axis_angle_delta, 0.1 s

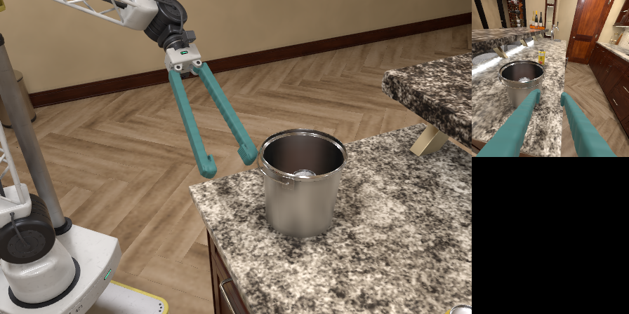R 617 171 144, 64 -52 -57, -63 -78 0, 77. Camera 960 -567 726, -33 75 -58, 92 38 -3

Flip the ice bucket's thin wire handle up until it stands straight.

position: 1.0 -0.1 0.6; rotation: 0.64 0.21 -0.74 0.7
